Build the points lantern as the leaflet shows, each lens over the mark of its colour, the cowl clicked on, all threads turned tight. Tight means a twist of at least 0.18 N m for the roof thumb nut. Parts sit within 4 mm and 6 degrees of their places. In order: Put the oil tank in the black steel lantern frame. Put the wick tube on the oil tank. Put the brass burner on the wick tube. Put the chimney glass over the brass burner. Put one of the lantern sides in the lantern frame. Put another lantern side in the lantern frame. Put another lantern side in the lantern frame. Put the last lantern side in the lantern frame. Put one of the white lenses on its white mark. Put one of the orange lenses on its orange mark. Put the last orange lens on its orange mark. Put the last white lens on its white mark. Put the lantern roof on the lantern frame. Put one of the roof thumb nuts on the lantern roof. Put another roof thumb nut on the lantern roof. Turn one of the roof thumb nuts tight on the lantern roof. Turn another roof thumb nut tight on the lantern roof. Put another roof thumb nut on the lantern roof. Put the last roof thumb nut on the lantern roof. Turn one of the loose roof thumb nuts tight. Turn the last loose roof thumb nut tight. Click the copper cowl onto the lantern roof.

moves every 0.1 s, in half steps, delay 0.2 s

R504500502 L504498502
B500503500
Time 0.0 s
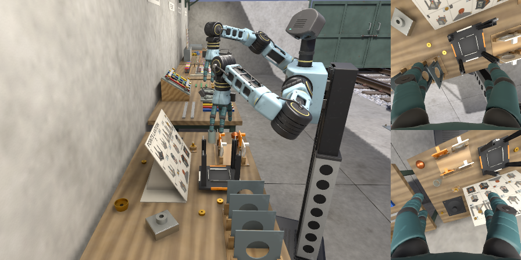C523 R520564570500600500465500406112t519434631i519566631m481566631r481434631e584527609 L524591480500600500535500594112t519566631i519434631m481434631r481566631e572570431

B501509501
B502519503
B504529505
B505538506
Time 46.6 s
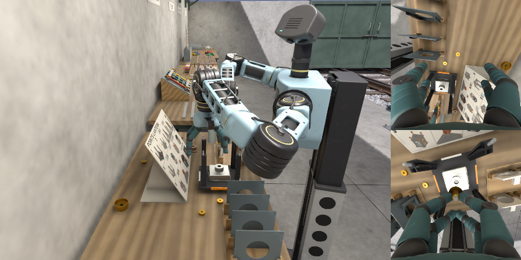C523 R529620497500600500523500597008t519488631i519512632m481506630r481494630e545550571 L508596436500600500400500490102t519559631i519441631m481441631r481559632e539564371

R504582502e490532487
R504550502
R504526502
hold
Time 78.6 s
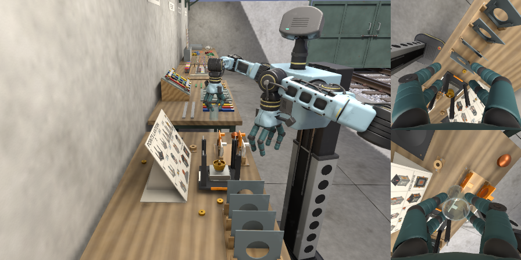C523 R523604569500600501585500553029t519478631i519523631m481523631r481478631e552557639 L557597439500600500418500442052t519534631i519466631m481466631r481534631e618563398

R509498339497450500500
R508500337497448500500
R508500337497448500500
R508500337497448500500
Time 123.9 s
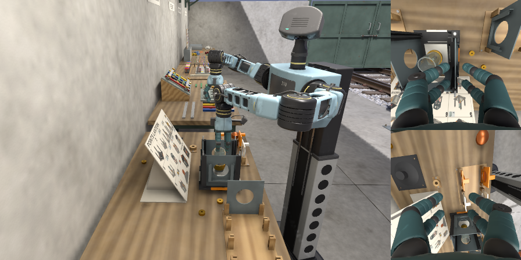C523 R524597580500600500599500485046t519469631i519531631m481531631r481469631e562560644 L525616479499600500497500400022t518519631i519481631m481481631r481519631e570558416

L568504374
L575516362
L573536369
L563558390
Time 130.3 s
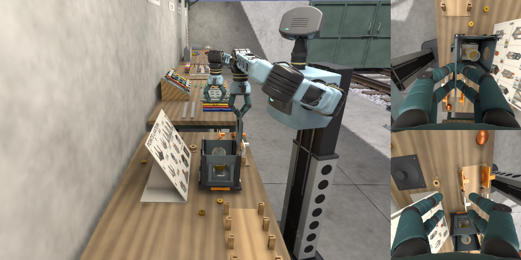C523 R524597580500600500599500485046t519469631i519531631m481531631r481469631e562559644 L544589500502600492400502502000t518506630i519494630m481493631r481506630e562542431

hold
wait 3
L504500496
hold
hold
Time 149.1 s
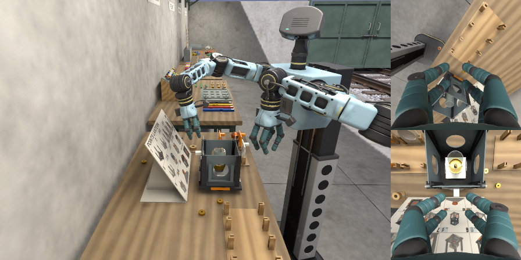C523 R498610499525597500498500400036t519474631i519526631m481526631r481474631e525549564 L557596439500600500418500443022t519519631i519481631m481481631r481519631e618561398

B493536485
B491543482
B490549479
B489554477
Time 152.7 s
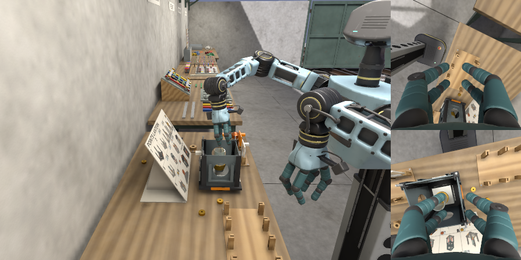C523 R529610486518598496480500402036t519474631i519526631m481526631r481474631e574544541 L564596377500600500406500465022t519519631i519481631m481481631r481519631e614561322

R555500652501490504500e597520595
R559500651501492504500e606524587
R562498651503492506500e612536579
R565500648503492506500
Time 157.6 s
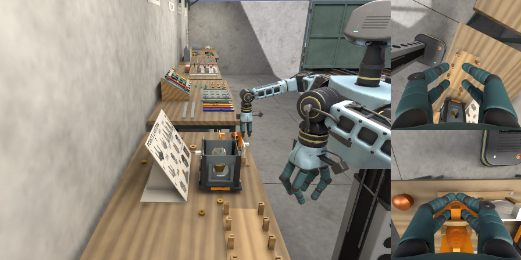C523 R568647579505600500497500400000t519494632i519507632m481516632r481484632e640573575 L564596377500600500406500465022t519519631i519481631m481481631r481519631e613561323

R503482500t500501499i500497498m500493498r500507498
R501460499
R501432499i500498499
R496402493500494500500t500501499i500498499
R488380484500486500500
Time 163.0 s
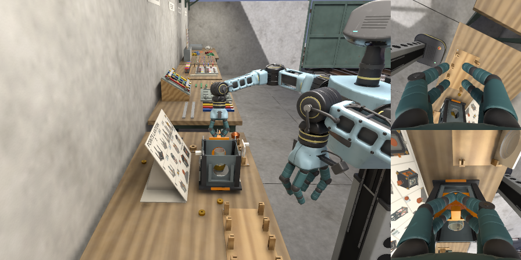C523 R526628526500597476600500498000t519493630i519506630m481515632r481485632e596562567 L564596377500600500406500465022t519519631i519481631m481481631r481519631e613561322

hold
hold
hold
Ri500498499
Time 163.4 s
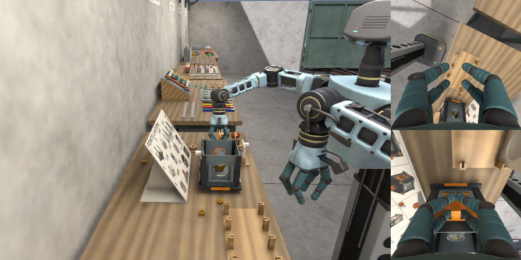C523 R526634526500597476600500498000t519493630i519506630m481515632r481485632e596564567 L564596377500600500406500465022t519519631i519481631m481481631r481519631e613561322

R501498499t500497500i500503499m500497498r500503498
Rt500488501i500512501m500505499r500495499
R501496499t500482501i500518501m500510500r500490500
Ri500516501m500511500r500489500
R503494500t500491500m500508500r500492500
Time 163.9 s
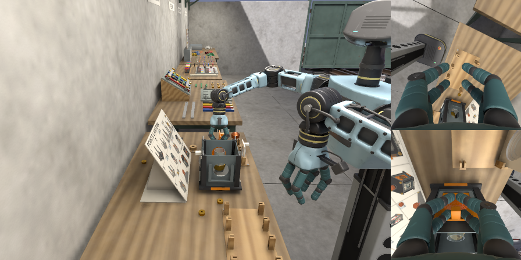C523 R526634526499597476600500498004t519489631i519510630m481516631r481484631e596564567 L564596377500600500406500465022t519519631i519481631m481481631r481519631e613561322

Rm500504500r500496500
R501492501m500501500r500499500
R501482501
R501466501
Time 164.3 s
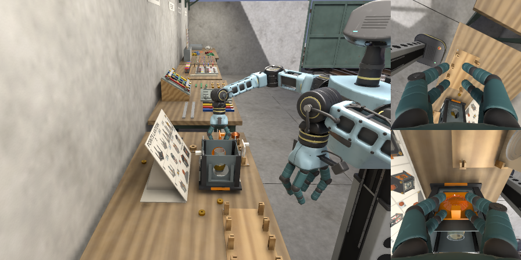C523 R526633526499597476600500498035t519474631i519525631m481526631r481474631e596563567 L564596377500600500406500465022t519519631i519481631m481481631r481519631e613561322

R503438500
R503416500
R503416500
R504432504500496500500
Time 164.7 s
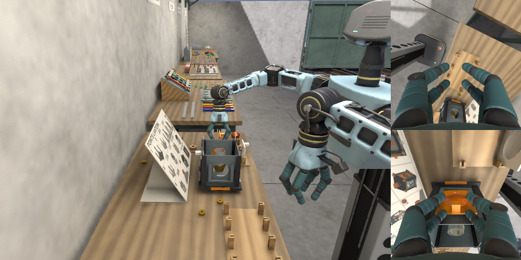C523 R526629526499597476600500498036t519474631i519526631m481526631r481474631e597562568 L564596377500600500406500465022t519519631i519481631m481481631r481519631e613561322

R507460521501480499500
R512480547504460499500
R522494584508428500500
R532500617513402505500
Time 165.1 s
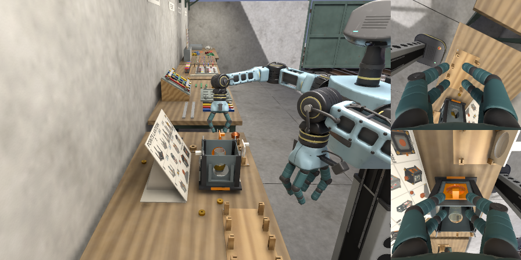C523 R526617527500597477600500501036t519474631i519526631m481526631r481474631e598560568 L564596377500600500406500465022t519519631i519481631m481481631r481519631e613561322

R540508642514380506500
R543520655514368509500
R545550659513364510500e545510518
R545580657511366514500
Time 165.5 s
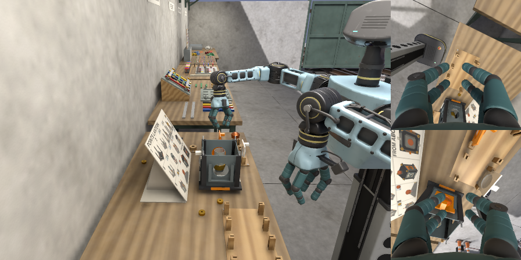C523 R530616544508598484588501547036t519474631i519526631m481526631r481474631e601561570 L564596377500600500406500465022t519519631i519481631m481481631r481519631e613561322

R540604639508382514500
R534612614505402511500
R524596577505434509500
R515570544504462504500
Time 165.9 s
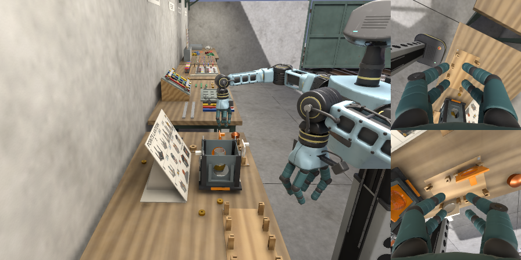C523 R537627569508600496532502595036t519474631i519526631m481526631r481474631e609563573 L564596377500600500406500465022t519519631i519481631m481481631r481519631e613561322

R507540519
hold
R503504500
hold
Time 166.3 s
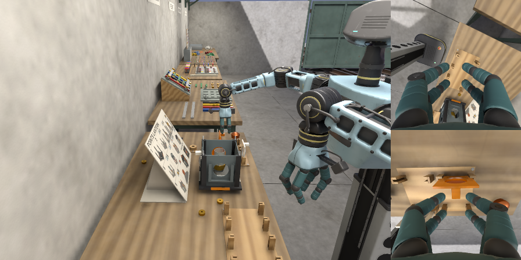C523 R540641580506600499503500600036t519474631i519526631m481526631r481474631e611566574 L564596377500600500406500465022t519519631i519481631m481481631r481519631e613561322

hold
R503512497t500503499i500496499m500496499r500504499
R503524497t500508498i500488497m500488497r500512497
R503530497t500503499i500495499m500495499r500505499
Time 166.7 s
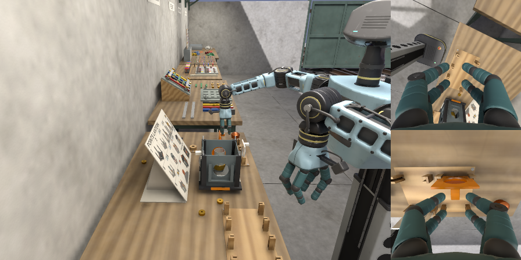C523 R540641580505600500502500600036t519474631i519526631m481526631r481474631e611566574 L564596377500600500406500465022t519519631i519481631m481481631r481519631e613561322

R503526497500500503500t500508498i500488497m500488497r500512497
Rt500499501i500504501m500503501r500497501
R501506499
R501500499500500500500m500506502r500494502
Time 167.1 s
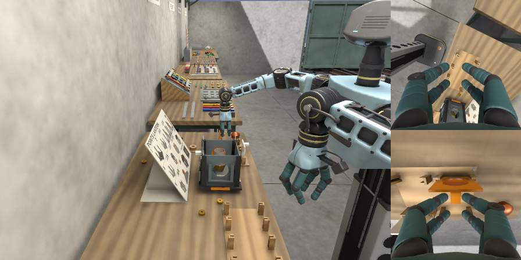C523 R540646579505600500502500600022t519480630i519518630m481518630r481482629e610567573 L564596377500600500406500465022t519519631i519481631m481481631r481519631e613561322

Ri500503501
hold
hold
Rt500505500i500496500m500495500r500505500
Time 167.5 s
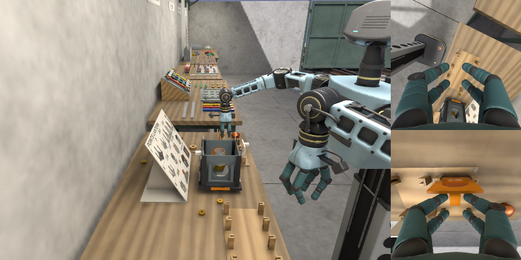C523 R540647579505600500502500600027t519478631i519522631m481521631r481479631e610567573 L564596377500600500406500465022t519519631i519481631m481481631r481519631e613561322

hold
Ri500495500m500495500
Rt500505500i500496500m500495500r500505500
Ri500496500m500495500r500505500
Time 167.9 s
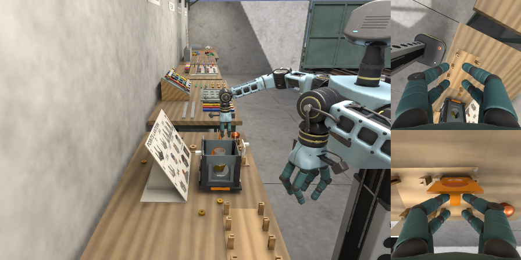C523 R540647579505600500502500600020t519482631i519519631m481518631r481482631e610567573 L564596377500600500406500465022t519519631i519481631m481481631r481519631e613561322

Rt500505500i500496500m500495500
R503500500t500499500i500501500m500495500r500505500
Rm500495500r500505500
Rm500495500
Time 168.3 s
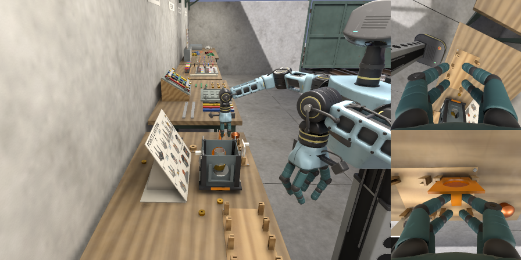C523 R540647579505600500502500600015t519486631i519517631m481513631r481487631e610567573 L564596377500600500406500465022t519519631i519481631m481481631r481519631e613561322

Rm500495500r500505500
Ri500499500m500495500r500505500
Rt500501500m500498500r500503500
Rt500507498i500490497m500491496r500508496
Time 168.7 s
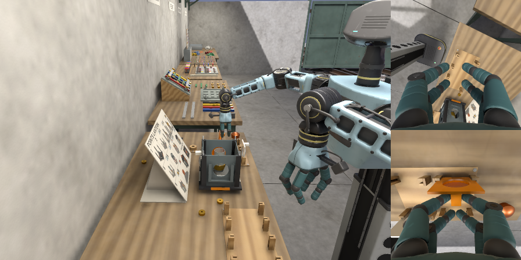C523 R540647579505600500502500600018t519484631i519518631m481507631r481492631e610567573 L564596377500600500406500465022t519519631i519481631m481481631r481519631e613561322

Rt500513495i500481492m500482490r500517490
Rt500517492i500475488m500477485r500523486
Rt500515493m500478487
R501490499m500478487
R501480499
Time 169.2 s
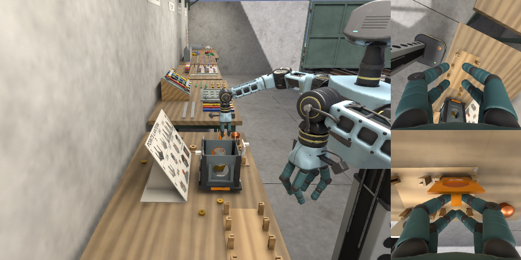C523 R540647579505600500502500600012t519487630i519515631m481505630r481495630e610567573 L564596377500600500406500465022t519519631i519481631m481481631r481519631e613561322

R501456499
R501428499
R502398490500504500500
R500374477500508500500
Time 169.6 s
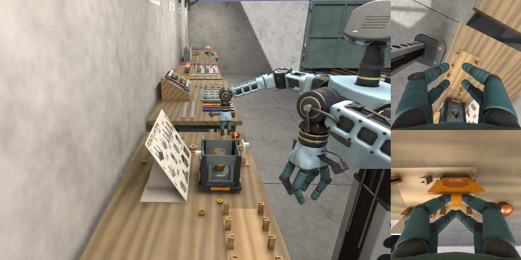C523 R540644579505600500502500600012t519487630i519515631m481505630r481495630e611567574 L564596377500600500406500465022t519519631i519481631m481481631r481519631e613561322

R495362452500520500500
R490354418500532500500
R485356387500546500500
R482360360499556499500e454460483
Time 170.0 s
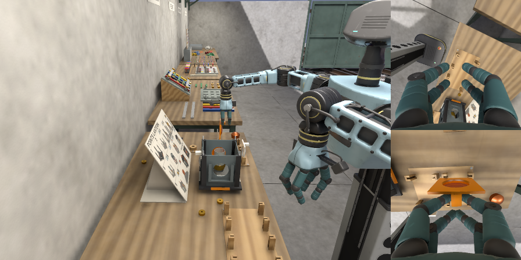C523 R540626576504600500507500600012t519487630i519515631m481505630r481495630e614564574 L564596377500600500406500465022t519519631i519481631m481481631r481519631e613561322

R481378347499564499500e442456478
R482402340500566497500e437454472
R482434337499566499500e431460466
R482462337499566499500e429464460
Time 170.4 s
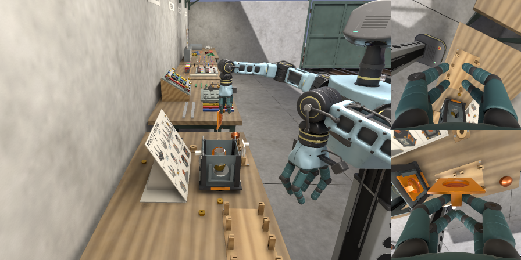C523 R536603556504600498535500594012t519487630i519515631m481505630r481495630e609559573 L564596377500600500406500465022t519519631i519481631m481481631r481519631e613561322

R481482336499568499500
R482494337499568499500
R481498336499568501500
R482500337499566501500
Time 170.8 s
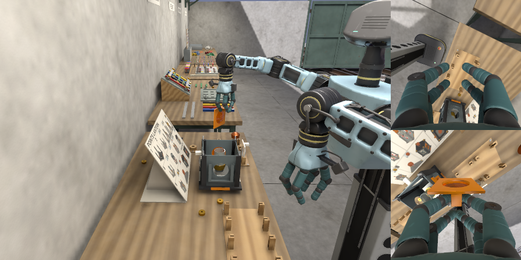C523 R533595530503600498567499574012t519487630i519515631m481505630r481495630e598553567 L564596377500600500406500465022t519519631i519481631m481481631r481519631e613561322

R482500337499566501500e421472421
R482500337497566500500e424468409
R482500340497566500500
R483500347497564500500
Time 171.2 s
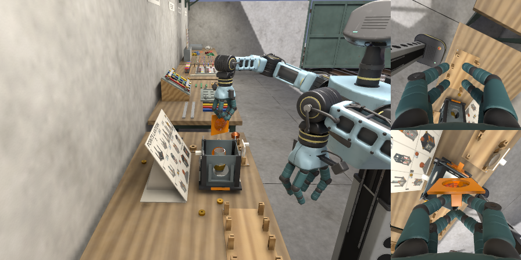C523 R529594503502600497590499544012t519487630i519515631m481505630r481495630e584548556 L564596377500600500406500465022t519519631i519481631m481481631r481519631e613561322

R486500370499554501500
R491502398499542501500
R494510433499528501500
R499524465
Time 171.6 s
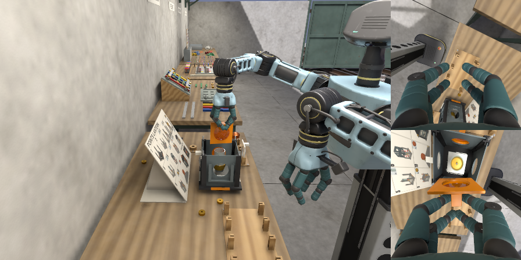C523 R526594478501600496599499510012t519487630i519515631m481505630r481495630e573544540 L564596377500600500406500465022t519519631i519481631m481481631r481519631e613561322

R500544486
R503564497499502501500
R501568501
R501558501
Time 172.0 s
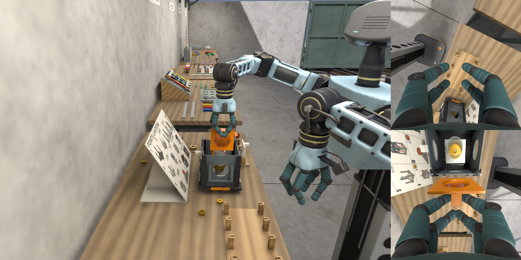C523 R525598469500600496600500498012t519487630i519515631m481505630r481495630e570544534 L564596377500600500406500465022t519519631i519481631m481481631r481519631e613561322

R501536501
R504518502
hold
hold
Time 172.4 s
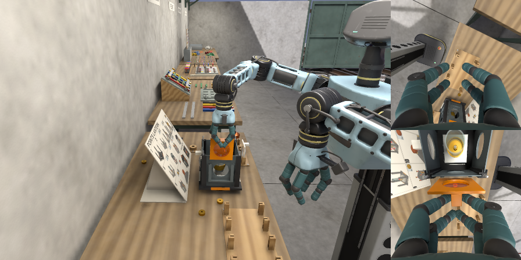C523 R524608469500600496600500498012t519487630i519515631m481505630r481495630e569548534 L564596377500600500406500465022t519519631i519481631m481481631r481519631e613561322

hold
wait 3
R501498504
R503498506
hold
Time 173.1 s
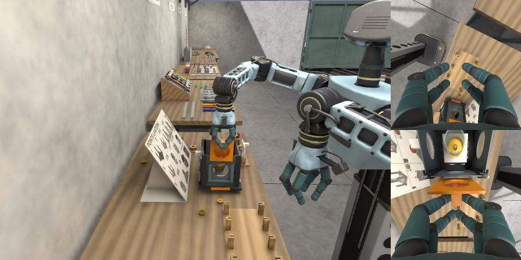C523 R525609469500600496600500498012t519487630i519515631m481505630r481495630e569549534 L564596377500600500406500465022t519519631i519481631m481481631r481519631e613561322

hold
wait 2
R503502500503500500500
R503506500511500500500
R504510502520500500500
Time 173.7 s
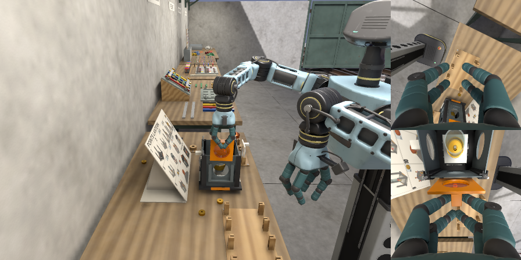C523 R525609470500600496600500498012t519487630i519515631m481505630r481495630e569549535 L564596377500600500406500465022t519519631i519481631m481481631r481519631e613561322

R504512502527500499500
R504512502530500499500
R503512500525500501500
R503512503520500500500
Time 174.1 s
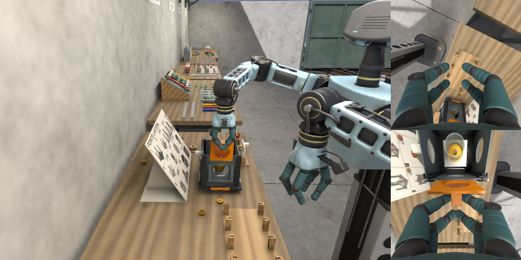C523 R525610470500600505600500498012t519487630i519515631m481505630r481495630e568548531 L564596377500600500406500465022t519519631i519481631m481481631r481519631e613561322

R503514503513500502500
R504514504508500500500
R504514504508500500500
R503514503508500500500
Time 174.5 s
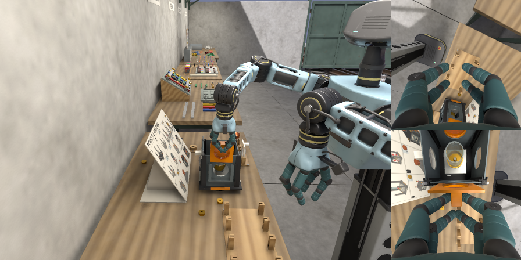C523 R525612470500599517600500498012t519487630i519515631m481505630r481495630e566548525 L564596376500600500406500465022t519519631i519481631m481481631r481519631e613561322

R503514503508500500500
R503514503508500500500
R501510504
hold
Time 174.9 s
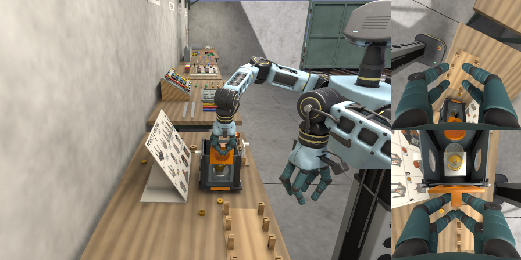C523 R525615470501598522600500498012t519487630i519515631m481505630r481495630e565548523 L564596377500600500406500465022t519519631i519481631m481481631r481519631e613561322

hold
hold
R504520502
R503542503
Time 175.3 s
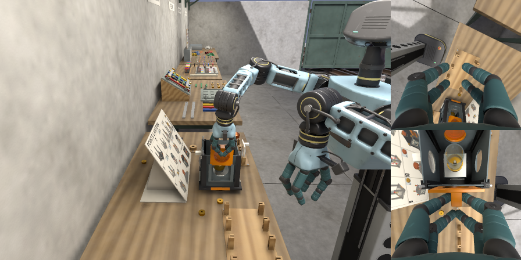C523 R525616471501597524600500497012t519487630i519515631m481505630r481495630e565549521 L564596377500600500406500465022t519519631i519481631m481481631r481519631e613561322

R503564503
R503570503
R503568503e493526490
R503558503
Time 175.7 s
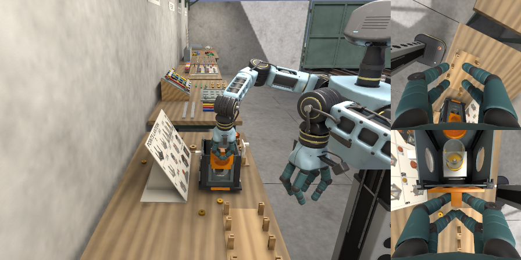C523 R525622471501597524600500498012t519487630i519515631m481505630r481495630e564551521 L564596377500600500406500465022t519519631i519481631m481481631r481519631e613561322

R503544503t500513494i500475487
R503530503
R503518503
hold
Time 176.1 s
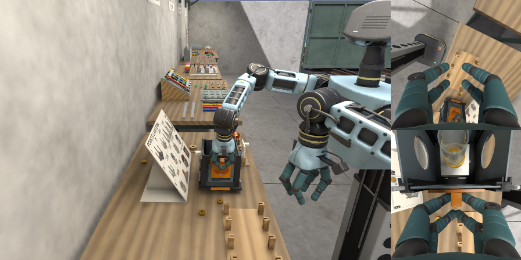C523 R525632471501597524600500497012t519487630i519515631m481505630r481495630e563555520 L564596377500600500406500465022t519519631i519481631m481481631r481519631e613561322

hold
R501500501
hold
hold
Rt500507497i500488495m500489494r500511494
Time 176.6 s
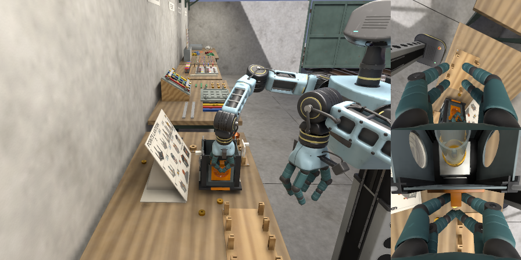C523 R525634471501597524600500497012t518486630i519515630m481505630r481495630e563556520 L564596377500600500406500465022t519519631i519481631m481481631r481519631e613561322

R503498503t500499500i500499500m500499500r500499500
Rt500498500i500502500m500502500r500498500
R503496503t500496500i500504500m500504500r500496500
R501496501t500490500i500511500m500516500r500485500
R501494501t500487500i500514500m500518500r500483500
Rt500493500i500508500m500515500
R501492501i500502500r500492500
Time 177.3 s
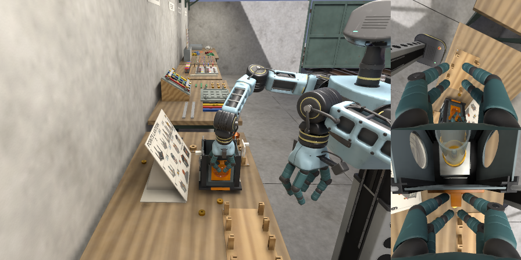C523 R525634471501597524600500497027t518478630i519522631m481514631r481485631e563556520 L564596377500600500406500465022t519519631i519481631m481481631r481519631e613561322

R503482503t500501500m500504500
R503466503
R503436503
R503410503
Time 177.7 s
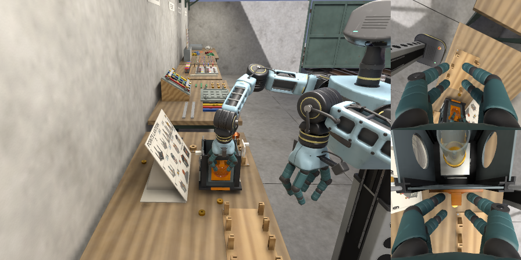C523 R525632471501597524600500498037t518474630i519527631m481525631r481475631e563556520 L564596377500600500406500465022t519519631i519481631m481481631r481519631e613561322

R504404504500498500500
R508418511499494499500
R522446534496480498500
R537472564493464498500
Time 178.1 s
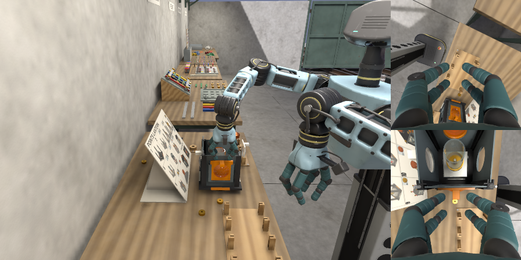C523 R525619471500597524600500498036t518474630i519526631m481526631r481474631e564550521 L564596377500600500406500465022t519519631i519481631m481481631r481519631e613561322

R557490603490444498500
R574498632487428495500
R585498652486416494500
R590500657485410493500e638532667
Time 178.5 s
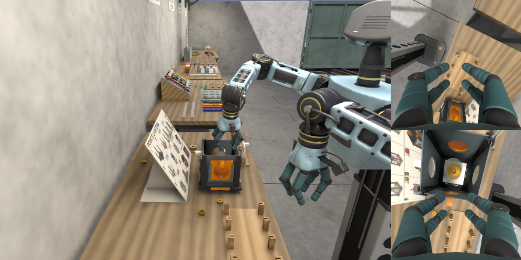C523 R531614482496598519598500520036t518474630i519526631m481526631r481474631e569546534 L563596376500600500406500465022t519519631i519481631m481481631r481519631e613561322

R592500659486408488500e658544650
R592504656488408487500e673556625
R592514656490408484500
R590532655490408484500
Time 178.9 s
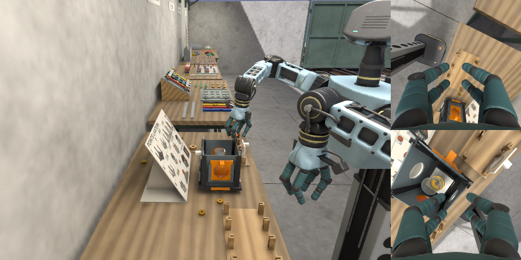C523 R545614507493599508576501565036t518474630i519526631m481526631r481474631e591551562 L564596377500600500406500465022t519519631i519481631m481481631r481519631e614561322

R587564652495410483500
R582594646496414484500
R570614622499428484500
R556618593500444489500 L501500499
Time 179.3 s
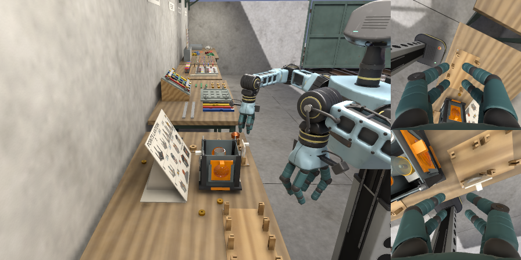C523 R559620532499600499534501594036t518474630i519526631m481526631r481474631e620563576 L564596377500600500406500465022t519519631i519481631m481481631r481519631e613561322

R536598557502466493500
R519572529
R508538511
hold
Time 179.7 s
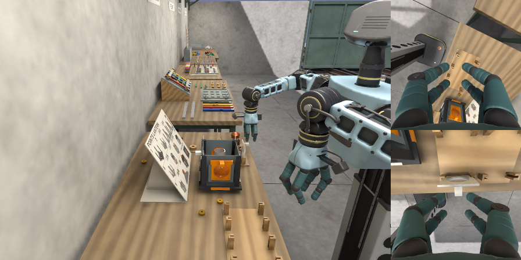C523 R568638547505600499504501600036t518474630i519526631m481526631r481474631e635570576 L564596377500600500406500465022t519519631i519481631m481481631r481519631e613561322

R503504500
hold
hold
hold
hold
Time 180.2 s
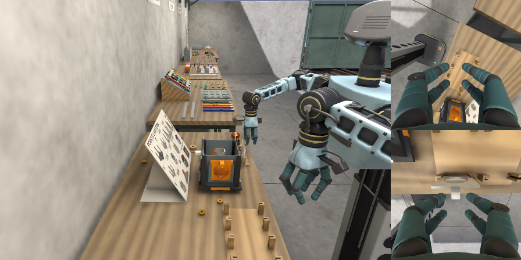C523 R568641548505600500503500600036t518474630i519526631m481526631r481474631e635570576 L564596377500600500406500465022t519519631i519481631m481481631r481519631e613561322

R500500497
hold
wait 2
R503512500500498500500t500503500i500496500m500496500r500504500
R503524500t500503500
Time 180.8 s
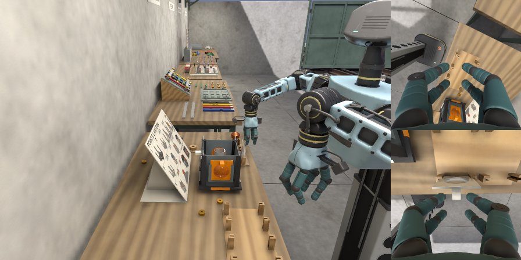C523 R568641547505600500503500600036t518474630i519526631m481526631r481474631e635570576 L564596377500600500406500465022t519519631i519481631m481481631r481519631e613561322

R501530501t500501500i500499500m500499500r500501500
R501526501t500503500i500494499m500494499r500506499
R503516500t500502500i500499500m500499500r500501500
Rt500504499i500492498m500491498r500509498
